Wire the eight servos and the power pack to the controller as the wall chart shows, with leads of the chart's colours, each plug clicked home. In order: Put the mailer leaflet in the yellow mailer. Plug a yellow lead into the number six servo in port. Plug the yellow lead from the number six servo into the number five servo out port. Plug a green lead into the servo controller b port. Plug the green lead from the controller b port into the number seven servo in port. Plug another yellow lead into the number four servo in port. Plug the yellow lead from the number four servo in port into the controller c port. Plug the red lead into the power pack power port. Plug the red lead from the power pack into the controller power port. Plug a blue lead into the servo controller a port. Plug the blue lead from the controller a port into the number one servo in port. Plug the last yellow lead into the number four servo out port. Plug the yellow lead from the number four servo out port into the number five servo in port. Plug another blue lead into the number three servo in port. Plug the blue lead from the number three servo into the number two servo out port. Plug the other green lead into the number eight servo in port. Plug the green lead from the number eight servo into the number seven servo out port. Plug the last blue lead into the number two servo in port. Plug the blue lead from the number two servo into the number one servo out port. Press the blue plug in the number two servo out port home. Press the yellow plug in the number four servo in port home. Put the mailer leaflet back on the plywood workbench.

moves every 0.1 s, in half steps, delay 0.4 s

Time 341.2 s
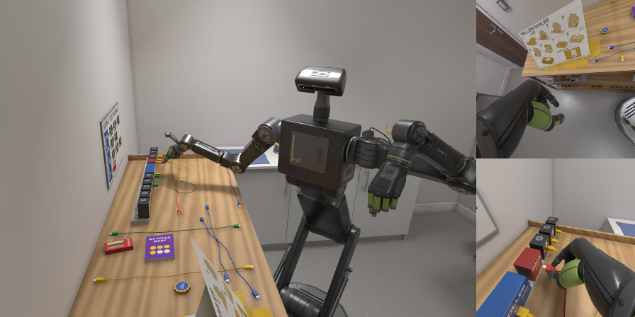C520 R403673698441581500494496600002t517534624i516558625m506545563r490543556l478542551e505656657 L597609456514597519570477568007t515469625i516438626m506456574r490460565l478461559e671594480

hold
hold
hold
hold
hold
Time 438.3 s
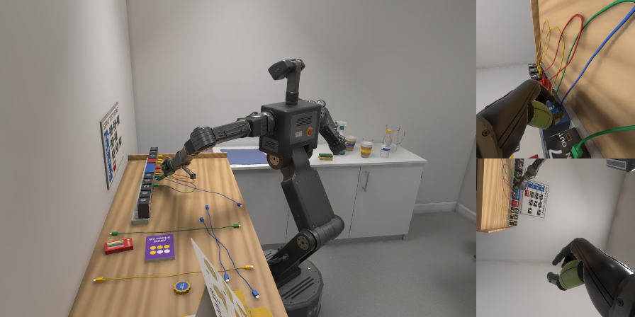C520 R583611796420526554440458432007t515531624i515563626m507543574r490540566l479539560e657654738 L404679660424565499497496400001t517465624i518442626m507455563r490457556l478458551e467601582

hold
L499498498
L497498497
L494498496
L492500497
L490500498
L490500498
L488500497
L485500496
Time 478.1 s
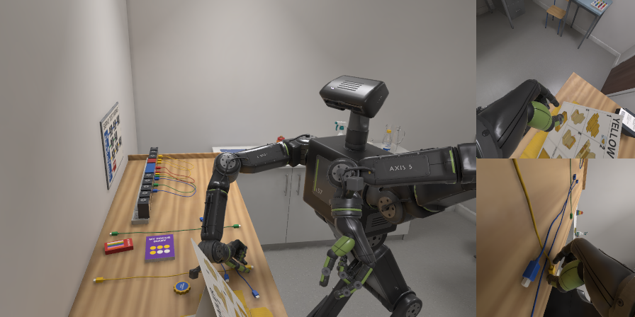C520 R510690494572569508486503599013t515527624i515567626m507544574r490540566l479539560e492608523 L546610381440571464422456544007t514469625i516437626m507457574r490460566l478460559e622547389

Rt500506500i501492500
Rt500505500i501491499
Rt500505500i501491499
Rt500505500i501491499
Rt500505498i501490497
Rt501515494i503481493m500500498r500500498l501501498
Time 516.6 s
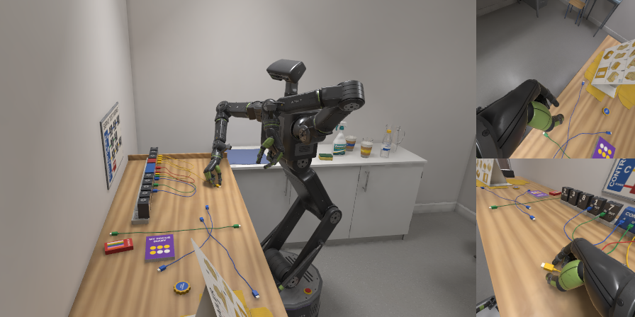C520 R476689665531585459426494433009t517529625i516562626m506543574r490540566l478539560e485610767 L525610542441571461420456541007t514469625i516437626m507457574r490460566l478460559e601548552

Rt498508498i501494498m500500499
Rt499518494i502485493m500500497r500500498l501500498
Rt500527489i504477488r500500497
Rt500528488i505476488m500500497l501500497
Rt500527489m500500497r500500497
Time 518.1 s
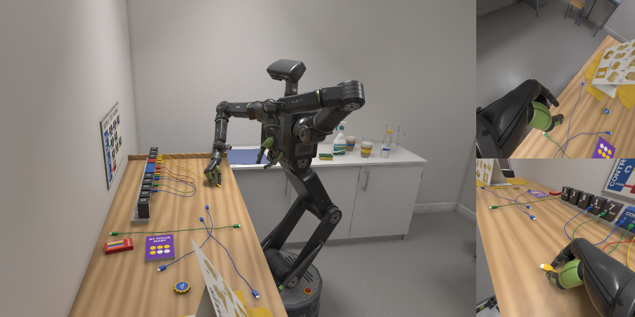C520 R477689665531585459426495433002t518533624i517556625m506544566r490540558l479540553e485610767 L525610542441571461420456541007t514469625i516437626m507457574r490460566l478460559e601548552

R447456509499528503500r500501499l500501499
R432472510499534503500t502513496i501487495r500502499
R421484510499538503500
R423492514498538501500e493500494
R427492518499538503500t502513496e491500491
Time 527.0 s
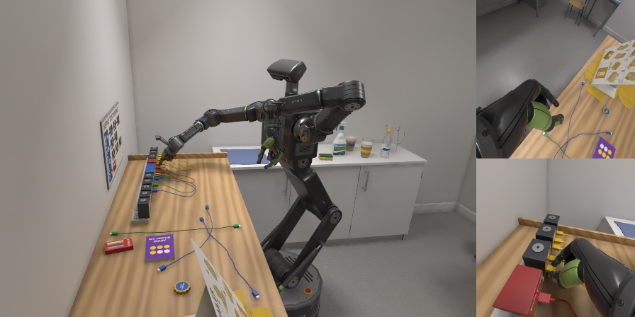C520 R392679711448585500496497600001t513535624i516557626m506545563r490543555l478542551e467617738 L526610542441571461420456541007t514469625i516437626m507457574r490460566l478460559e601548552

R513500505500498500500
R512498503
hold
R505498502
R500498500
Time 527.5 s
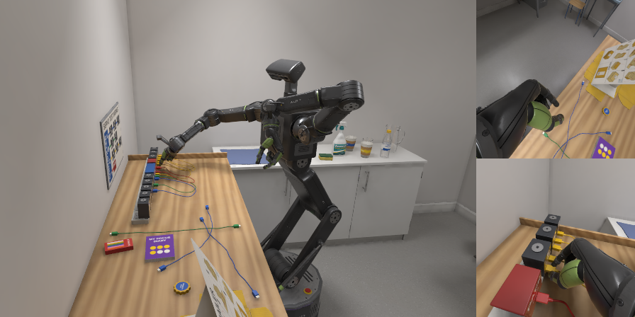C520 R392679711447585499493497600001t514535624i516557626m506545563r490543555l478542551e468616741 L525610542441571461420456541007t514469625i516437626m507457574r490460566l478460559e601548552

hold
R501498502
Rt503523491i504476489
Rt503521492i504478491
Rt503513496i502485495
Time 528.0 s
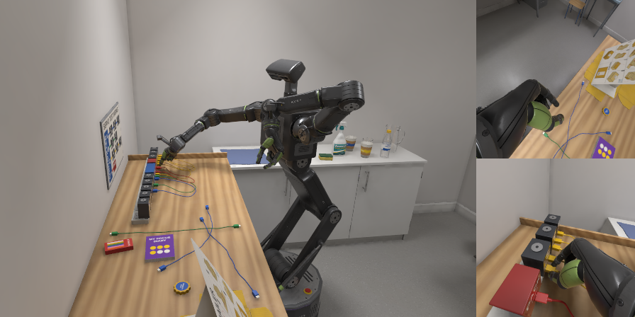C520 R393679711447585499492497600002t514534624i516557626m506545563r490543555l478542551e468616741 L525610542441571461420456541007t514469625i516437626m507457574r490460566l478460559e601548552

Rt503511496i501487495
R502498499i501487495
R501498497t503512496
R500498496500502500500
R497500493
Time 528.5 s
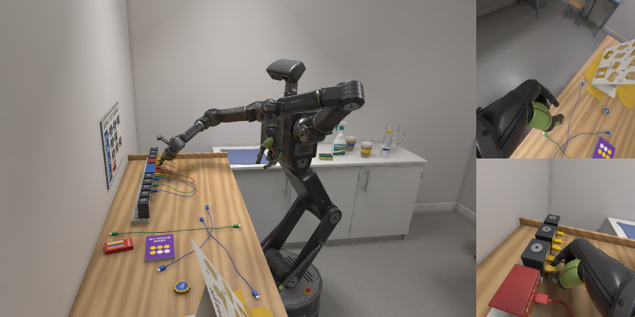C520 R393679712447585499493497600002t513534624i516557626m506545563r490543555l478542551e468616741 L525610542441571461420456541007t514469625i516437626m507457574r490460566l478460559e601548552

R491500491498502501500
R486500493498502501500t503515495i503484494
R484498494t504517495i503481493
R485498496t505518494i504478491
R488500499498496501500t507520493i505476489
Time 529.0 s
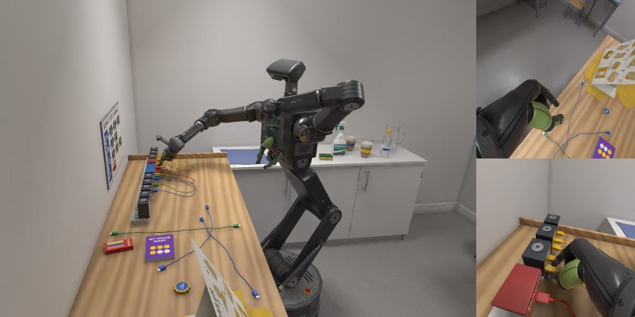C520 R392679711448585500494497600002t513534624i516558626m506545563r490543555l478542551e468617740 L525610542441571461420456541007t514469625i516437626m507457574r490460566l478460559e601548552

R498500501t507522492i505473488
R508500503t508523491i505472487
R511500504500498500500
R512498503500496500500
hold
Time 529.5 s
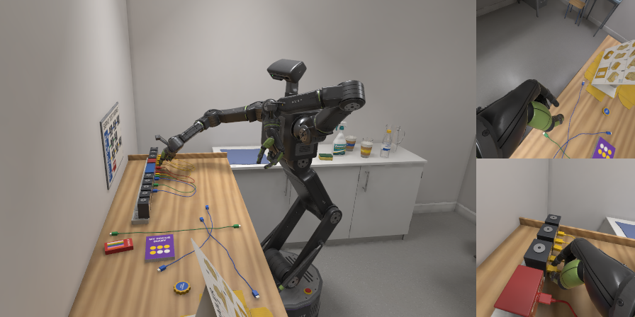C520 R391679711448585499494497600001t511536623i516558626m506545563r490543555l478542551e467617738 L526610542441571461420456541007t514469625i516437626m507457574r490460566l478460559e601548552

hold
R503496501
R500496500
R500496500
R500496500
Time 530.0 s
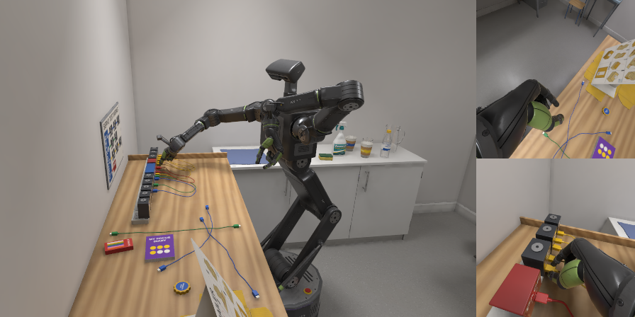C520 R393679712448585498492497600002t515534624i517557626m506545563r490543555l478542551e468617741 L525610542441571461420456541007t514469625i516437626m507457574r490460566l478460559e601548552

Rt504522492i503477490
Rt503515495i501484494
Rt503512497i501487496
hold
Rt503509498i502490497 Lt500504500i499496500
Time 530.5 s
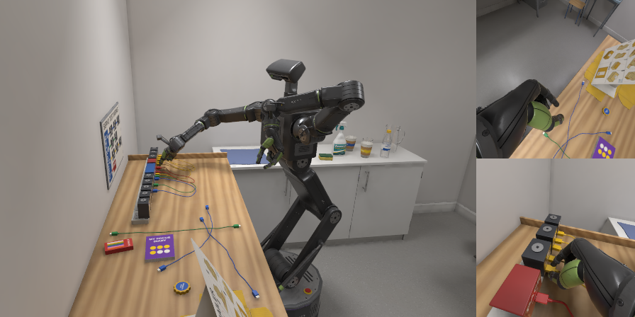C520 R392679712448585498492497600002t514534624i517557626m506545563r490543555l478542551e468617741 L525610542441571461420456541007t514469625i516437626m507457574r490460566l478460559e601548552

Rt501504499i501497499 L503500501503498501500
Rt500500499i500501500 L501504502508496503500t501503500
R504494500t500497499i499503499 L500510504515492504500
R507486501t500496499i499505499e500488504 L500514504520488506500
R512470503t500497500 L501518506525486511500
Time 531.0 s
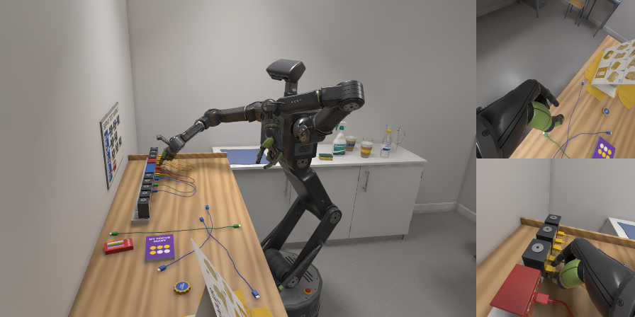C520 R392679712448585498492497600003t514533625i516557626m506545563r490543555l478542551e468617741 L525610542441571461420456541010t514471625i515435626m507457574r490460566l478460559e601548552

R519454502t500499500 L503520505528486513500
R525438502501496497500t501501500m500500502r500499502l500499501 L503522505530484513500
R529428502500490496500t501502500m500499507r500498506l501498505 L503522505531484510500
R531426501500484491500m500499505r500498504l501497505 L503522505531484510500
R531430496502476486500t501501501m500498505r500498506l501498505 L504522505531484510500
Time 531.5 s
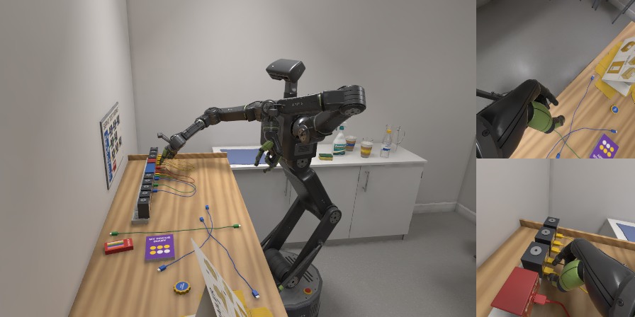C520 R394674712448585498492497600010t513529624i515563625m506545563r490543555l478542551e469614744 L524615544439574470420444522013t515473625i515433626m507457574r490460566l478460559e603554548

R531432495504470485500i500499500m500499504r500499505l500500503e519464537 L504524505530486508500
R532436494503466483500m500499504l500500503e518462534 L503526503532486507500
R532440494503466483500 L506526504532484507500e517550485
R535442495506466484500m500501502r500500502 L507526506531484505500e517552485
R537438494507464486500l501500501 L506520504527486505500l500501500e516548486
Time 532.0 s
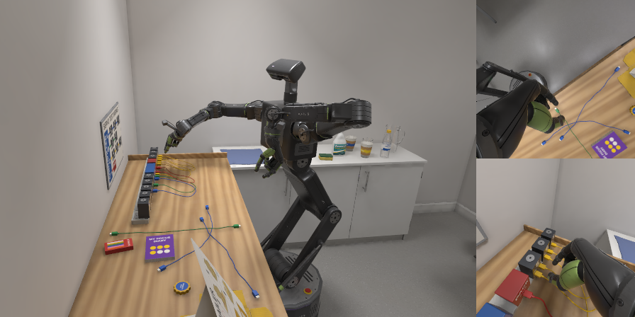C520 R402657711455589492477497597007t514531624i515563625m506543569r490540562l479539556e472607752 L525621545437575481424435495013t515473625i515433626m507457574r490460566l478460559e607563543

R540446497507464486500 L506522504525488506500
R543444498506464489500m500501501 L504512505518490505500
R546446499506464489500 L503508503511494504500
R547446500506464489500
R547448500507464490500
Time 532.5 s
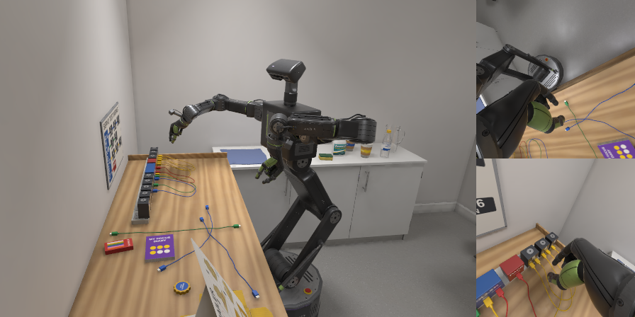C520 R413640709473595485444497583007t515531625i515563625m506543573r490540566l479539559e479598762 L526628546434574494432436465013t515473625i515433626m507457574r490460566l478461559e612580539

R548450500507462492500
R549452501507462492500
R552452502508462494500
R554456503509462496500
R555458505509462496500
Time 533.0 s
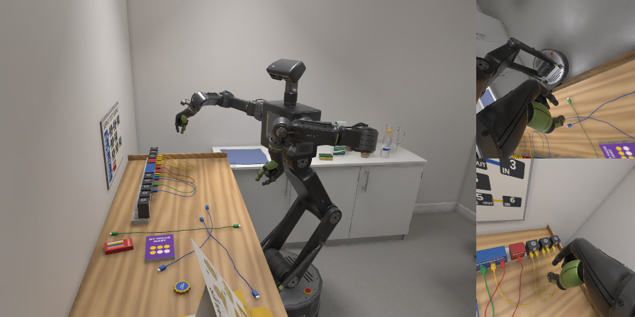C520 R426626709486598484419498559007t515531625i515563625m507544574r490540566l479539559e487595770 L526630547433574496434437460013t515473625i515433626m507457574r490460566l478461559e613584538

R555460505507464497500
R550464503508466498500
R543468502506472499500
R530476504504480498500
R519486502504488498500
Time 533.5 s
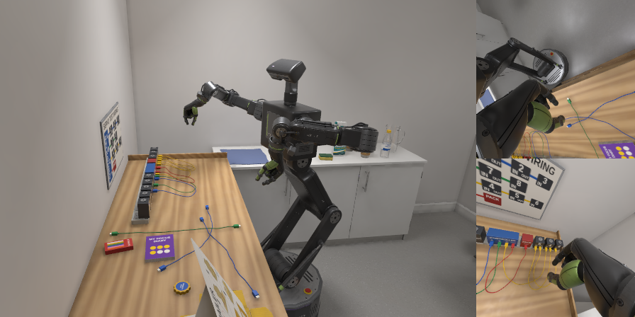C520 R439615710494599489405497530007t515531625i515563625m507544574r490540566l479539559e493594775 L526630547433574496434437460013t515473625i515433626m507457574r490460566l478461559e613584538

R509492500502494499500
hold
hold
hold
hold
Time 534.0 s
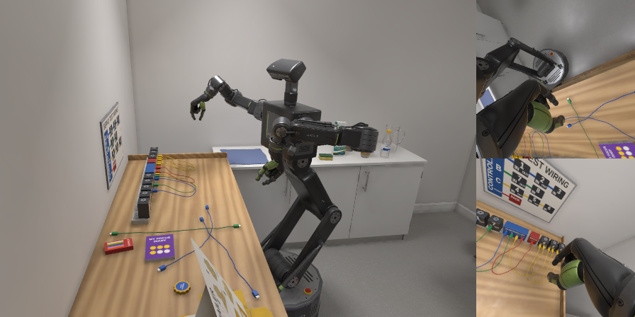C520 R448609710496600493401497511007t515531625i515563625m507544574r490540566l479539559e498594778 L526630547432574495434437460013t515473625i515433626m507457574r490460566l478461559e613584538

hold
hold
R498500501 L502500499
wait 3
B500501497
B499504490
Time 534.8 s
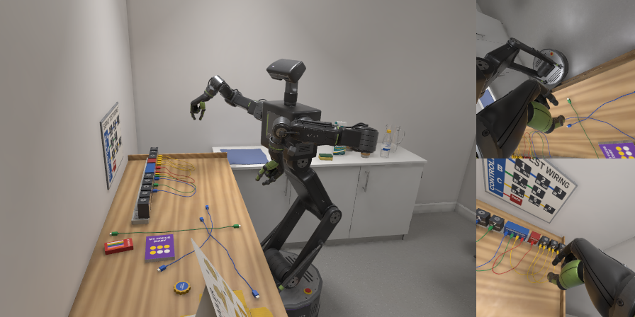C520 R447609710496600493401497511007t515531625i515563625m507544574r490540566l479539559e497594778 L526630547432574496434437460013t515473625i515433626m507457574r490460566l478461559e613584538

B499509479
B498514468
R505496496 B498518457
L505500496502500499500 B498522447
B498525439
B497528432
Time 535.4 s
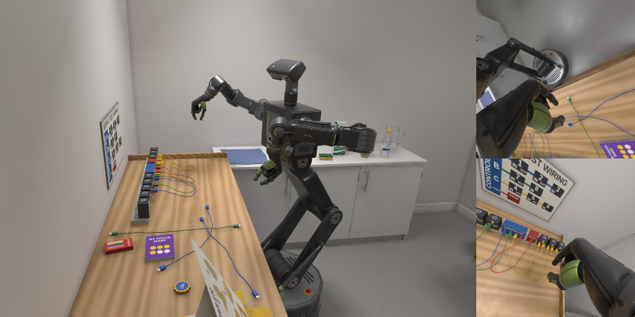C520 R450610714496600493401497515007t515531625i515563625m507544574r490540566l479539559e506594779 L522629547432574498432437463013t515473625i515433626m507457574r490460566l478461559e608584533

B497530427
B497532423
B497533421
B498533420
B498533422
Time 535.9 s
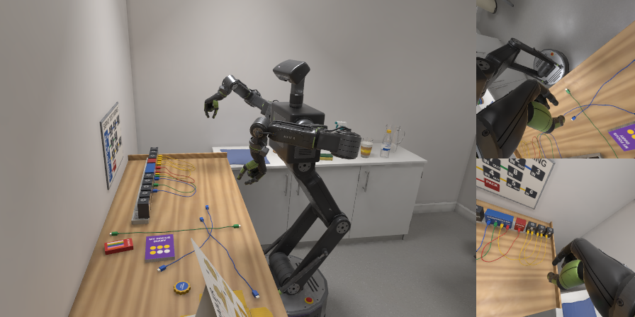C520 R470609727494600494407497536007t515531625i515563625m507544574r490540566l479539559e540594778 L504630549434574513425437479013t515473625i515433626m507457574r490460566l478461559e582584516

B497532425
B497529429
B498526435
B498523443
B498520452
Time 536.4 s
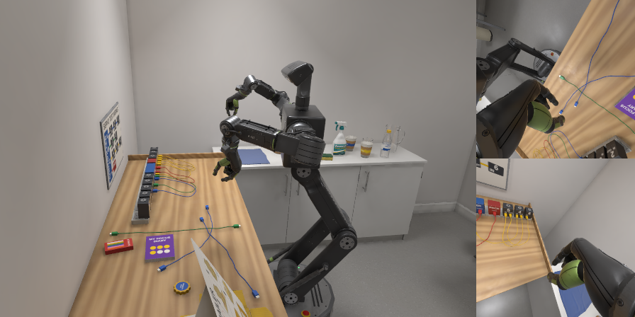C520 R497609737493600496419497559007t515531625i515563625m507544574r490540566l479539559e574594770 L483630556440574530422437499013t515473625i515433626m507457574r490460566l478461559e553584504

B498516461
B498512472
B499507483
hold
hold
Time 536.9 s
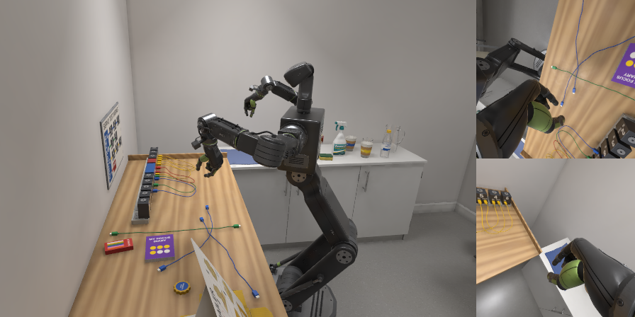C520 R523609740492600498436497577007t515531625i515563625m507544574r490540566l479539559e608594752 L465630567449574544424437518013t515473625i515433626m507457574r490460566l478461559e520584501

hold
hold
hold
hold
L501504497501498497500
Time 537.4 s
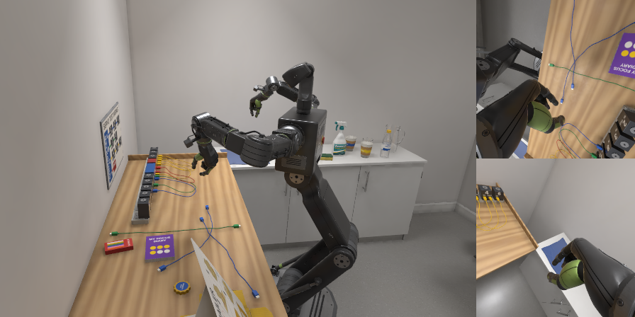C520 R528609740492600498439497580007t515531625i515563625m507544574r490540566l479539559e611594749 L463630570451574546425437521013t515473625i515433626m507457574r490460566l478461559e516584501

L503510497504496494500
L503518492508492490500
L503526488514490487500e494622492
L504536485518486483500
L506546484521482479500
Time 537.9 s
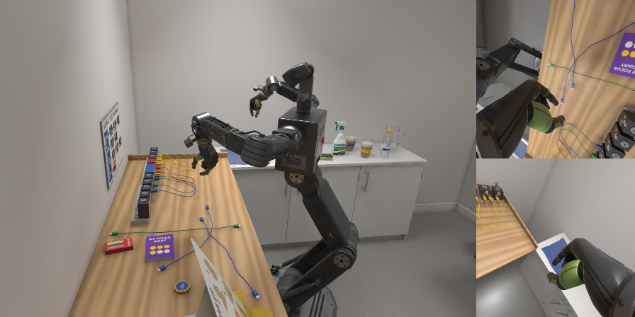C520 R528609740492600498439497580007t515531625i515563625m507544574r490540566l479539559e611594749 L463630570451574546424438520013t515473625i515433626m507457574r490460566l478461559e516585501

L507550486520482477500
L506554489520482477500
L506556493520484476500e524544504
L507558497519484474500e524526500
L506558499519484474500e521526502
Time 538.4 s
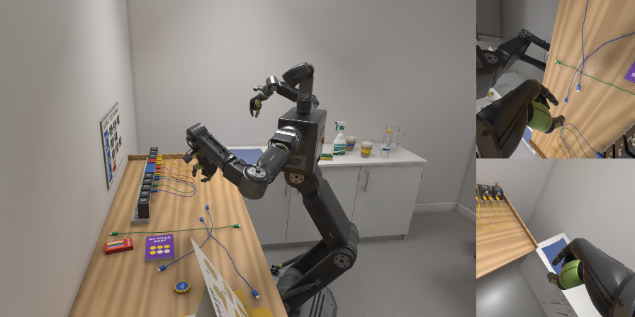C520 R527609740492600498439497579007t515531625i515563625m507544574r490540566l479539559e611594749 L464640567457574552414449501013t515473625i515433626m507457574r490460566l478461559e516619502

L503560503520484473500e517534508
L503562507520486473500
L505562511519488474500
L506566513517488475500
L504568514516488477500
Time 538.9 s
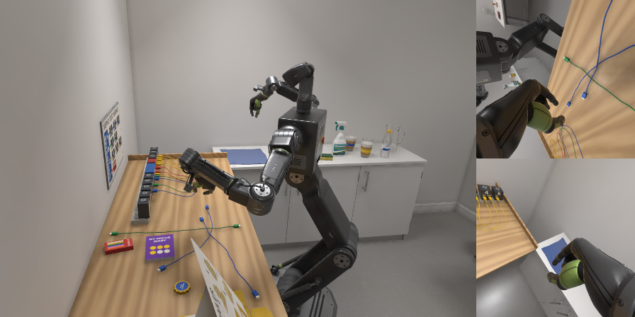C520 R528609740492600498439497580007t515531625i515563625m507544574r490540566l479539559e611594749 L465655566466572560406472480013t515473625i515433626m507457574r490460566l478461559e522630503

L501566513514490483500
L501562511509494487500
L501546506
L500530504
L501514502
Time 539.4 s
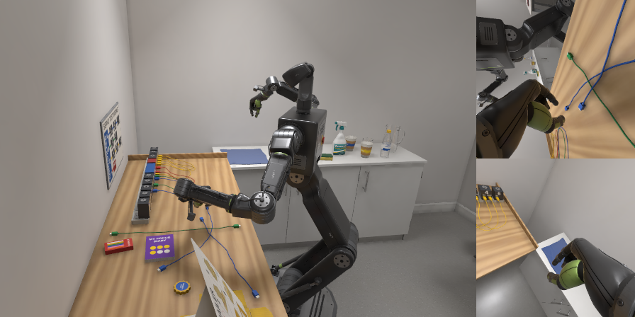C520 R528609740492600498439497579007t515531625i515563625m507544574r490540566l479539559e611594749 L466672569475569568405497468013t515473625i515433626m507457574r490460566l478461559e523639508

L500504500500500500500
L502498499
hold
hold
L500498500
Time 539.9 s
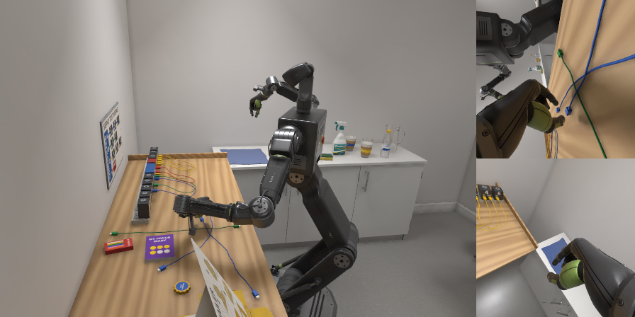C520 R528609740492600498439497580007t515531625i515563625m507544574r490540566l479539559e611594749 L466683571477567570406504465013t515473625i515433626m507457574r490460566l478461559e523645512

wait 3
L501500502
L500504504500498500500
L499510507
L498514510
L498516510
L499518507500498500500
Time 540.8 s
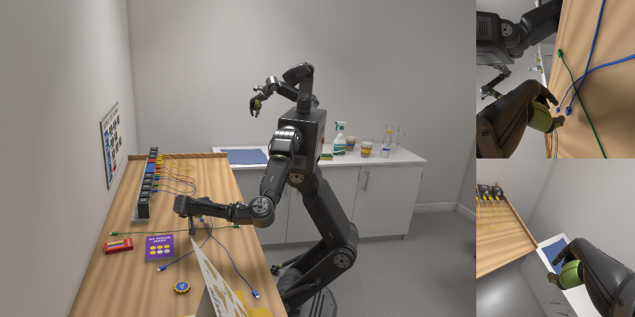C520 R528609740492600498439497580007t515531625i515563625m507544574r490540566l479539559e611594749 L466683571477567570406504465013t515473625i515433626m507457574r490460566l478461559e523645512

L500518504
L501514502
L502508499
L502504499
L500502500
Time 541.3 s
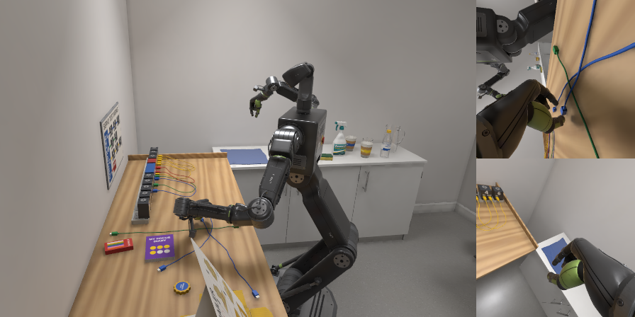C520 R528609740492600498439497580007t515531625i515563625m507544574r490540566l479539559e611594749 L466687573476567570407505464013t515473625i515433626m507457574r490460566l478461559e523648514

hold
hold
Lt500494500i500506500
hold
Li501506500
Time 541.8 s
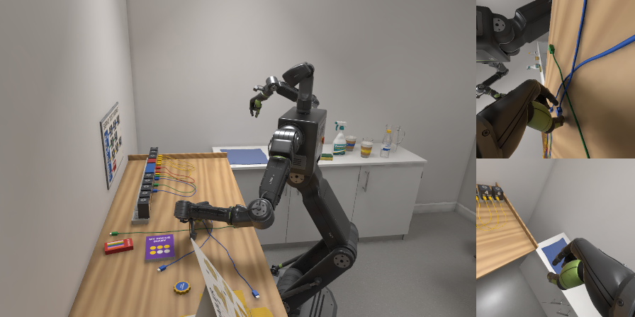C520 R528609740492600498439497580007t515531625i515563625m507544574r490540566l479539559e611594749 L466689573476567570407505464013t515473625i515433626m507457574r490460566l478461559e523648515

Lt501494500i501506500
L502498499t501495500i501506500
Lt501498499i500502499
Lt501490496i501511496m500500499r500500499l501499499
Lt502482493i503518493m500500497r500500497l501499497
Lt501488496i502512496
